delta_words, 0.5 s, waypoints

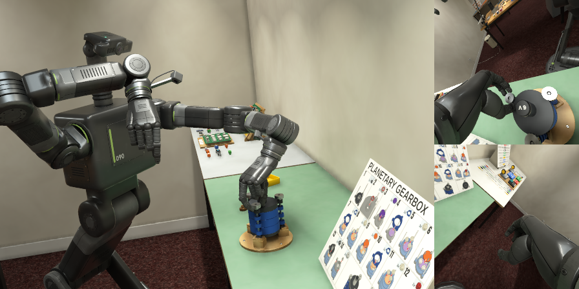R -182 276 1061, 0 100 0, 21 0 -98, 21, tips 15 22 124, 15 72 126, 6 44 74, -10 40 66, -22 39 59. L 49 489 1207, 0 100 0, 87 0 49, 23, tips 16 -26 124, 24 -64 126, 7 -65 125, -10 -43 56, -22 -42 51. Base. Camera 628, -3 24 97, 99 12 0

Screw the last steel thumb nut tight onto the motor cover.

R away 1 tipaway 0 close 1t500500500i500499500m500500500r500500500l500499499 L left 1 away 2 ccw 55 open 3t501500500i500498500m500498500r500500500l501501501 B500500500
